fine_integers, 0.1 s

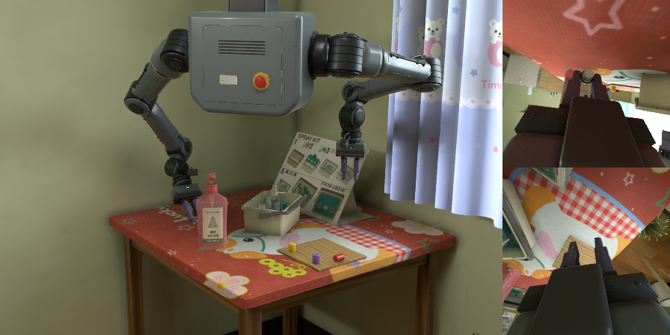R 440 -180 212, 0 0 -100, 15 -99 0, 29. L 271 326 58, -47 -56 -68, 77 -64 1, 22. Base. Camera -1818 -705 815, 90 35 -24, 37 -93 0
44024,-17989,21223,31318,2393,64,2949,27085,32557,5814,23596,11022,-10215,2227,0,0,0

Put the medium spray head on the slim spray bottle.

44029,-18009,21192,31310,2389,60,2949,27501,31568,10558,23874,10570,-9192,23,-11,20,-1
